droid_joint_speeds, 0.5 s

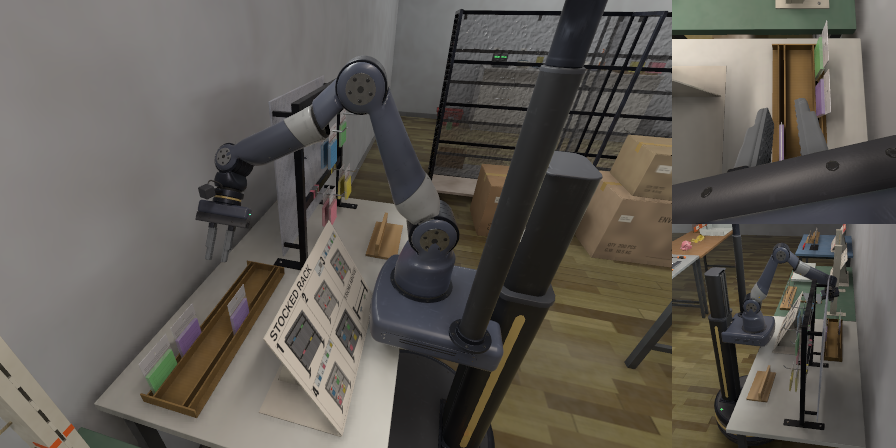R joints -10 35 81 40 64 63, 522 216 283, -2 59 -81, 95 27 17, 24. Torso joints 510. Base. Camera 87 706 749, 25 -81 -53, -95 -30 1

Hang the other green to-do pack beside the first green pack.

[-0.22, 0.68, -0.54, 0.35, -0.19, 0.36, 0.78, 0.000, 0.000, 0.000, 0.000]
